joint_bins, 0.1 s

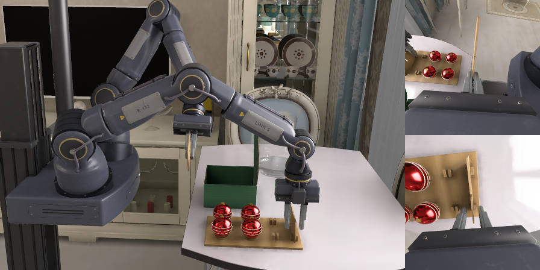R joints -9 67 -22 54 0 61 90, 642 -202 803, 0 0 -100, 100 -1 0, 27. L joints -6 30 21 121 34 25 84, 350 -66 946, -3 -71 -70, -100 0 4, 2. Torso joints 485. Base. Camera 451 -1414 1413, -5 96 -29, 100 5 1

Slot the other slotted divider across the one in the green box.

128 128 128 127 128 129 128 0 128 128 128 128 128 128 128 1 128 128 128 128
